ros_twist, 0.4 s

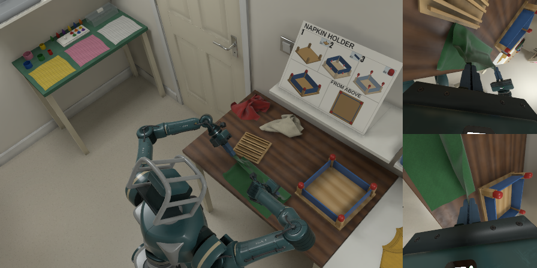R 464 -148 870, 55 -5 -83, 83 -6 55, 2. L 492 152 867, 2 -76 -65, 27 -62 73, 2. Base. Camera -169 -654 2369, 33 53 -78, 73 -67 -14

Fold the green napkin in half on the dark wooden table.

right_twist: {linear: {x: -0.067, y: 0.001, z: -0.052}, angular: {x: -0.02, y: -0.18, z: 0.00}}
right_gripper: {position: 0.002}
left_twist: {linear: {x: -0.068, y: 0.001, z: -0.050}, angular: {x: -0.01, y: -0.08, z: -0.07}}
left_gripper: {position: 0.000}
cmd_vel: {linear: {x: 0.000, y: 0.000}, angular: {z: 0.000}}
